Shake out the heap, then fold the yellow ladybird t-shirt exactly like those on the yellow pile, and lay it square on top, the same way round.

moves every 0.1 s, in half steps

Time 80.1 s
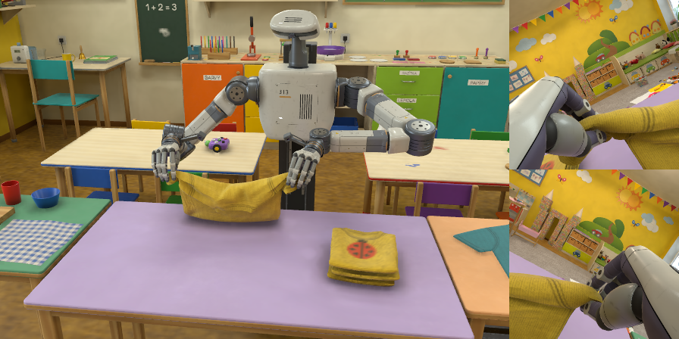C522 R430649601509573432492433427000t517538624i523553626m502548626r488547622l472549609e417666726 L522649590461572442515567573000t514461625i520449626m505450626r488454622l472451610e628628635

R496534458492500501500 L496532458492500501500
R496532458494500500500 L495532457492500501500e491516499
R493532457493500499500 L495532457493500503500e488514498
R493530457494500500500 L495532457494500502500
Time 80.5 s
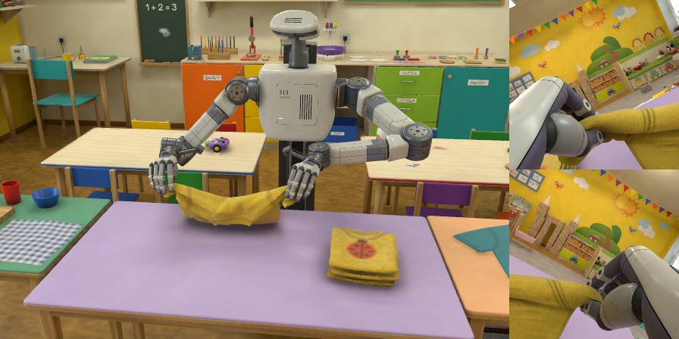C522 R429656592509569429492429430000t517538624i523553626m502548626r488547622l472549609e420669720 L520656581461568438515571569000t514461625i520449626m505450626r488454622l472451610e626631635

R495528461494500500500 L495526463496500502500
R496520469 L496520469496500500500
R497516477496500500500 L497514477
R498510486 L499510483498500501500
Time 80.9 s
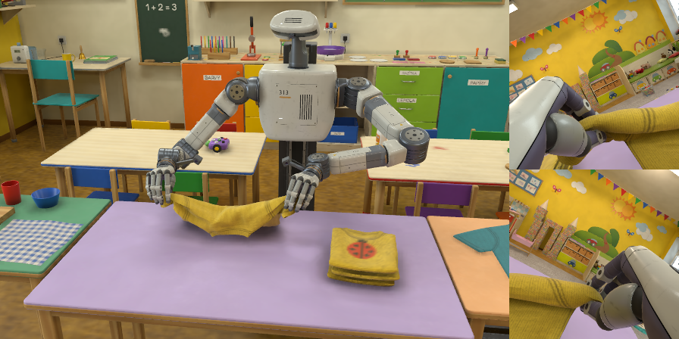C522 R428660585509567426492427432000t517538624i523553626m502548626r488547622l472549609e421670716 L519660574460567437514573567000t514461625i520449626m505450626r488454622l472451610e624634635

hold
R499500498 L501502497
hold
hold
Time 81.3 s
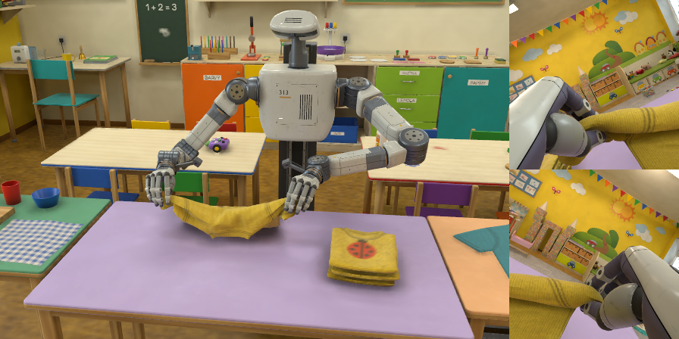C522 R428661584509567426492426433000t517538624i523553626m502548626r488547622l472549609e421670715 L519661573460566436514573567000t514461625i520449626m505450626r488454622l472451610e624635635

hold
hold
hold
hold
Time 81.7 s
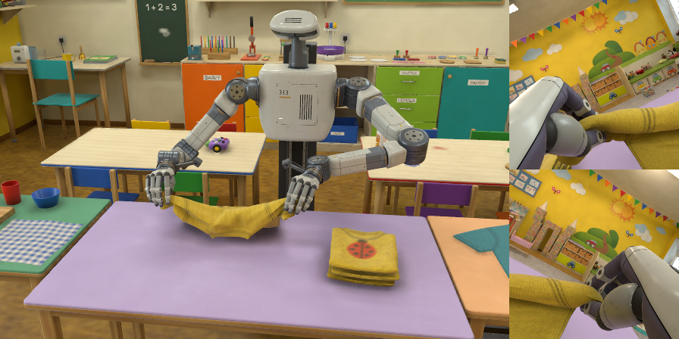C522 R428661584509567426492426433000t517538624i523553626m502548626r488547622l472549609e421670715 L519661573460566436514573567000t514461625i520449626m505450626r488454622l472451610e624635635

hold
hold
hold
hold
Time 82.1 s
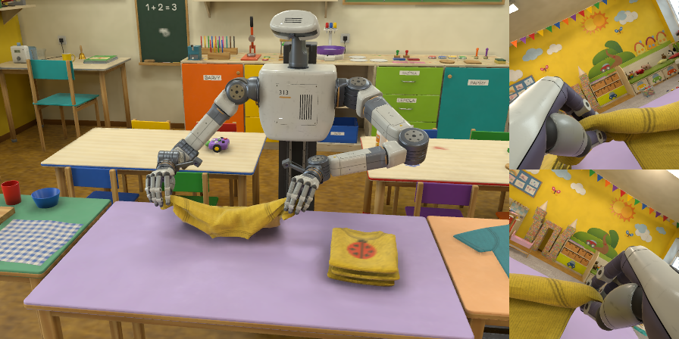C522 R428661584509567426492426433000t517538624i523553626m502548626r488547622l472549609e421670715 L519661573460566437514573567000t514461625i520449626m505450626r488454622l472451610e624635635

hold
hold
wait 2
Re480480504
Re459460506
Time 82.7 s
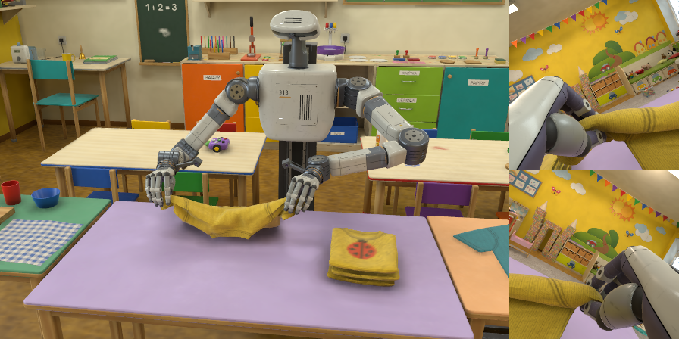C522 R428661584509566426492426433000t517538624i523553626m502548626r488547622l472549609e420669716 L519661573460566436514573567000t514461625i520449626m505450626r488454622l472451610e624635635

R500500500e451450507
Re457452505
Re462454503
Re466456501
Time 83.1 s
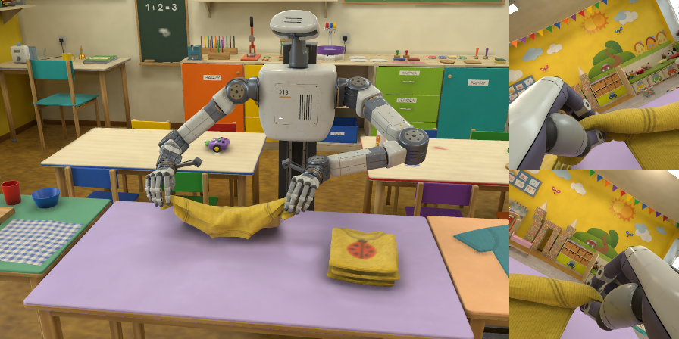C522 R428661584509567426492426433000t517538624i523553626m502548626r488547622l472549609e411659717 L519661573460566436514573567000t514461625i520449626m505450626r488454622l472451610e624635635

Re469456498
Re472458496
Re475460497
Re476460495
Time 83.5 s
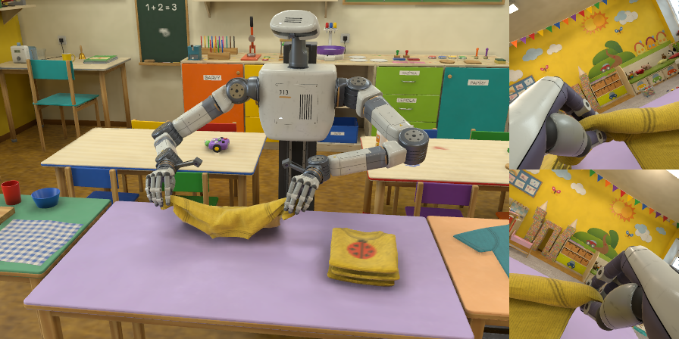C522 R428661584509567426492426433000t517538624i523553626m502548626r488547622l472549609e405651716 L519661573460566436514573567000t514461625i520449626m505450626r488454622l472451610e624635635

Re478460494
R500498500e479458491
Re479456491
Re481456491
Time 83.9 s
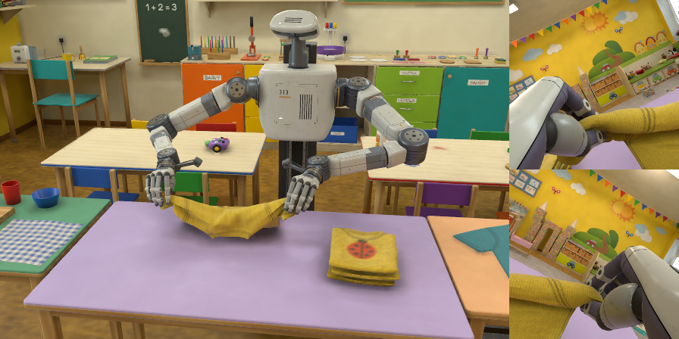C522 R428661584509567426492426433000t517538624i523553626m502548626r488547622l472549609e401642715 L519661573460566436514573567000t514461625i520449626m505450626r488454622l472451610e624635635

Re483456490
Re484454487
Re487462490
hold
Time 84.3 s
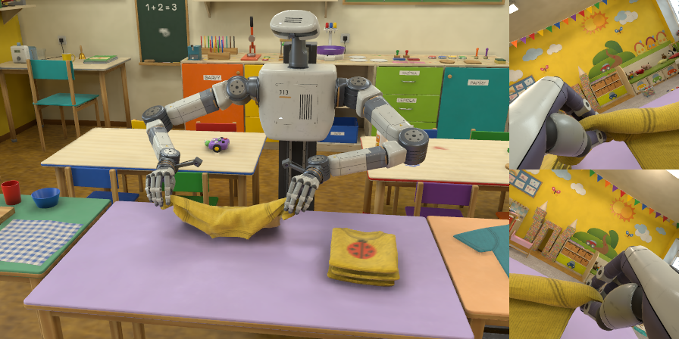C522 R428661584509567426492426433000t517538624i523553626m502548626r488547622l472549609e398634713 L519661573460566436514573567000t514461625i520449626m505450626r488454622l472451610e624635635

hold
hold
hold
R500500494 L500500494499498498500
R498502486 L496502486
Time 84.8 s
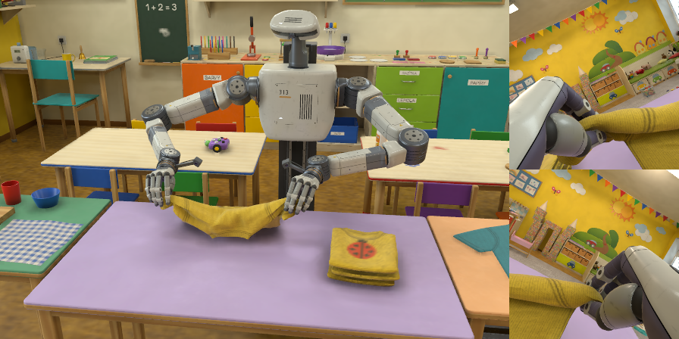C522 R428661584509567426492427433000t517538624i523553626m502548626r488547622l472549609e398633713 L519661573461566436514573567000t514461625i520449626m505450626r488454622l472451610e623635635

R495506474501502502500 L492504475499494498500
R492508464 L490506465500492496500e473496487
R490508454503502501500 L489508457502492495500e467492483
R487508449503502501500 L488508451501490493500e463492483
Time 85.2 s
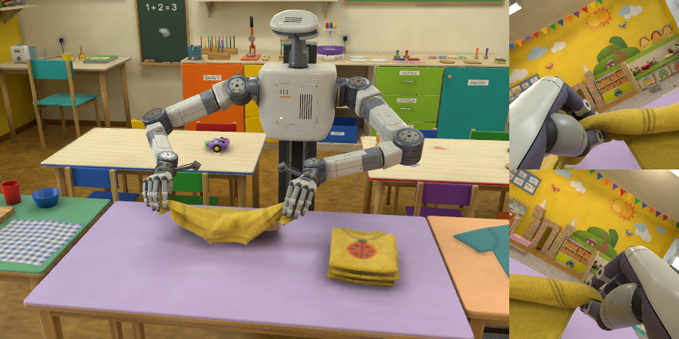C522 R426662577508567427492427432000t517538624i523553626m502548626r488547622l472549609e399636707 L518662566465567435513572568000t514461625i520449626m505450626r488454622l472451610e618634633

R489508448503502503500 L488510446501490493500e459496485
R488508446 L488508446500490494500e457496485
R488508446503502501500 L488506446500492496500
R490508446 L486506447502492495500
